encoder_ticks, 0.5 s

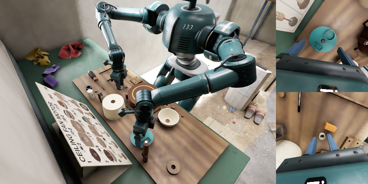R joints 104 31 -119 106 -84 66 132, 427 -120 864, -1 0 -100, -88 -48 0, 35. L joints 106 32 -124 79 -71 68 -21, 547 212 889, 1 0 -100, -87 -48 -1, 110. Torso joints 361. Base. Camera 784 460 1485, -46 -54 -71, -75 66 -1
3231,2401,693,3257,1097,2799,3552,35,3253,2409,640,2946,1240,2822,1804,110,361,0,0,2048

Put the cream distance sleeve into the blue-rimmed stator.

3216,2397,686,3252,1082,2787,3555,35,3252,2409,640,2946,1240,2822,1804,110,361,0,0,2048
